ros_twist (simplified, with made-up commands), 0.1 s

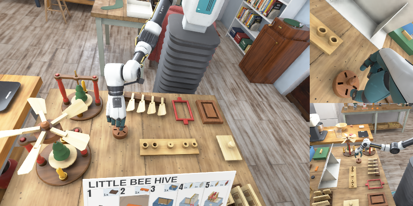R 627 -358 89, 0 0 -100, 97 23 0, 30, tips 15 16 125, 15 78 125, 6 44 74, -10 40 66, -21 39 60. Base. Camera 1049 -298 714, -67 11 -74, -2 99 17

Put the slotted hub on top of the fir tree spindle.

twist: {linear: {x: 0.001, y: 0.003, z: -0.066}, angular: {x: 0.00, y: 0.00, z: 0.00}}
gripper: {position: 0.021}
thumb: {thumb_x: 0.000, thumb_y: 0.000, thumb_z: 0.000}
index: {index_x: 0.000, index_y: 0.000, index_z: 0.000}
middle: {middle_x: 0.000, middle_y: 0.000, middle_z: 0.000}
ring: {ring_x: 0.000, ring_y: 0.000, ring_z: 0.000}
little: {little_x: 0.000, little_y: 0.000, little_z: 0.000}
cmd_vel: {linear: {x: 0.000, y: 0.000}, angular: {z: 0.00}}
